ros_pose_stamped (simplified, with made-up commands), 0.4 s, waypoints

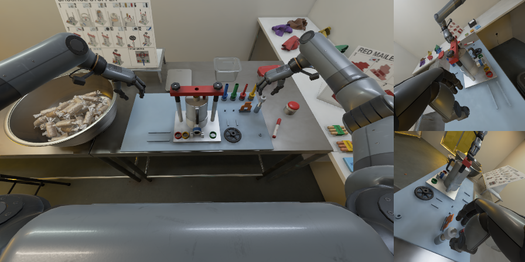R 642 -349 160, 0 0 -100, 13 99 0, 43, tips 16 17 123, 26 76 125, 6 76 125, -13 40 67. L 549 258 233, 0 0 -100, -31 95 0, 42, tips 17 -17 123, 26 -77 124, 6 -76 124, -13 -41 66. Base. Head 0 58. Camera 119 0 651, 52 0 -85, -1 -100 0
right_pose: {position: {x: 0.6420, y: -0.3491, z: 0.1598}, orientation: {x: -0.063, y: -0.998, z: 0.001, w: 0.002}}
right_gripper: {position: 0.0426}
right_thumb: {thumb_x: 0.0164, thumb_y: 0.0171, thumb_z: 0.1233}
right_index: {index_x: 0.0262, index_y: 0.0761, index_z: 0.1246}
right_middle: {middle_x: 0.0056, middle_y: 0.0763, middle_z: 0.1245}
right_ring: {ring_x: -0.0131, ring_y: 0.0402, ring_z: 0.0666}
left_pose: {position: {x: 0.5492, y: 0.2582, z: 0.2333}, orientation: {x: 0.157, y: -0.988, z: 0.001, w: 0.001}}
left_gripper: {position: 0.0423}
left_thumb: {thumb_x: 0.0173, thumb_y: -0.0175, thumb_z: 0.1235}
left_index: {index_x: 0.0262, index_y: -0.0766, index_z: 0.1244}
left_middle: {middle_x: 0.0056, middle_y: -0.0759, middle_z: 0.1245}
left_ring: {ring_x: -0.0131, ring_y: -0.0406, ring_z: 0.0664}
base: {forward: 0.0000, left: 0.0000, turn_left: 0.000}
head: {pan: -0.008, tilt: 1.020}

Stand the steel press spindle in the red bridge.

right_pose: {position: {x: 0.6413, y: -0.3487, z: 0.1211}, orientation: {x: -0.063, y: -0.998, z: 0.001, w: 0.002}}
right_gripper: {position: 0.0341}
right_thumb: {thumb_x: 0.0164, thumb_y: 0.0211, thumb_z: 0.1233}
right_index: {index_x: 0.0261, index_y: 0.0701, index_z: 0.1246}
right_middle: {middle_x: 0.0056, middle_y: 0.0700, middle_z: 0.1245}
right_ring: {ring_x: -0.0132, ring_y: 0.0402, ring_z: 0.0667}
left_pose: {position: {x: 0.5493, y: 0.2581, z: 0.2333}, orientation: {x: 0.157, y: -0.988, z: 0.000, w: 0.001}}
left_gripper: {position: 0.0421}
left_thumb: {thumb_x: 0.0172, thumb_y: -0.0178, thumb_z: 0.1235}
left_index: {index_x: 0.0265, index_y: -0.0771, index_z: 0.1244}
left_middle: {middle_x: 0.0056, middle_y: -0.0756, middle_z: 0.1244}
left_ring: {ring_x: -0.0133, ring_y: -0.0407, ring_z: 0.0659}
